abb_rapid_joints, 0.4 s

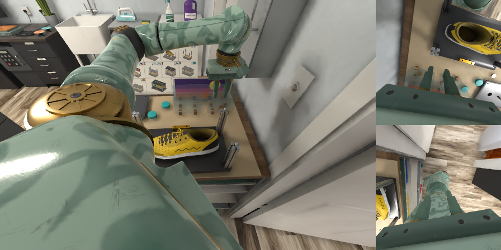R joints 120 37 -82 136 157 -111 147, 262 -121 1187, 0 0 -100, -17 -99 0, 38. L joints 88 69 -75 109 133 -122 -35, 427 364 1085, 0 -1 -100, -89 46 0, 26. Torso joints 379. Base. Head 57 49. Camera 94 66 1412, 35 55 -76, 84 -54 0
T_ROB_R: MoveAbsJ [120.0,37.4,-81.9,136.3,156.9,-111.4,146.6], vmax, fine, tool0;
T_ROB_R: g_MoveTo 37.8;
T_ROB_L: MoveAbsJ [88.1,69.3,-75.0,109.0,133.1,-122.4,-35.5], vmax, fine, tool0;
T_ROB_L: g_MoveTo 25.8;
Set_torso [378.7];
Set_base [0.0,0.0,0.0];
Set_head [57.2,49.4];

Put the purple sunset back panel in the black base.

T_ROB_L: MoveAbsJ [88.1,70.0,-75.8,100.1,130.7,-121.2,-28.7], vmax, fine, tool0;
Set_base [0.1,-0.3,0.0];
Set_head [57.1,49.3];
